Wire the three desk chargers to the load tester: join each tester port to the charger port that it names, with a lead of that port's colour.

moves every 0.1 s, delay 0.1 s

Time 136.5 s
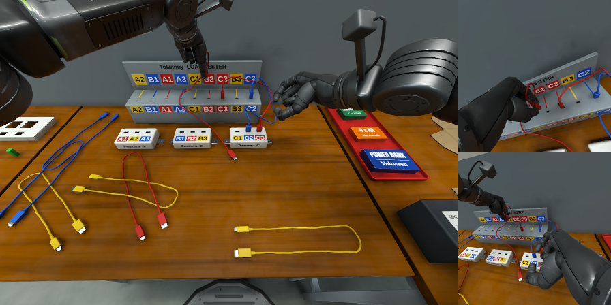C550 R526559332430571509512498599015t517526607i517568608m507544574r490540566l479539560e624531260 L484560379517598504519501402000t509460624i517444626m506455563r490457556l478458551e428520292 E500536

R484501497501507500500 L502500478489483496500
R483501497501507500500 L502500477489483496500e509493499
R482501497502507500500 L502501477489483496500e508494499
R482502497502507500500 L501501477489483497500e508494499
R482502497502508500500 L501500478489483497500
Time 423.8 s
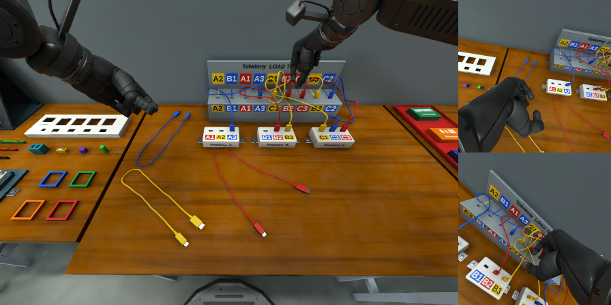C550 R552560363501600500485500599010t515529624i515564625m506544574r490541566l479539559e603516276 L462557325565575488537455418015t517475606i517432607m507457574r490460566l479461560e380522259 E500536

R544502457500478500500 L478496491484490504500
R544502457499479500500 L478496492484490503500
R543502457499479500500 L478496492484490503500
R544502457499478501500 L478496492485490503500e504493501
R543502458499478501500 L478497492484491504500e504493501
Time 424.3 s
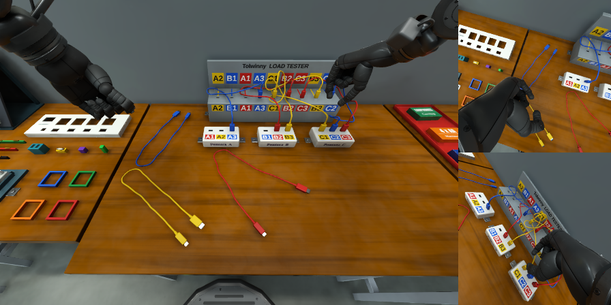C550 R572561342501600501452500588010t515529624i515564625m506544574r490541566l479539559e625527256 L452555321564574480551439440015t517475606i517432607m507457574r490460566l479461560e381520258 E500536

R542502459499479500500 L479497492485491503500e504494502
R538502462499481500500 L480497493486491503500
R531501469499484500500 L482497494488492503500
R522501478499489500500 L485498495490494502500
R512500488499494500500 L491499496493496501500
